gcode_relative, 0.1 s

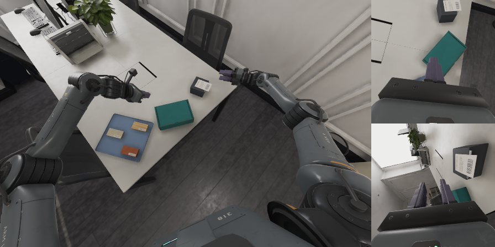R 679 -440 228, 68 69 -24, -17 -17 -97, 36. L 648 38 291, 26 -51 -82, -90 -45 0, 0. Base. Camera 213 -20 852, 35 -13 -93, -35 -94 0

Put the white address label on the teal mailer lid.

T1 G91 G1 X0.2 Y-0.5 Z-9.5
T2 G91 G1 X-0.6 Y0.0 Z-8.6 A0.0 B0.0 C0.0 S0.3
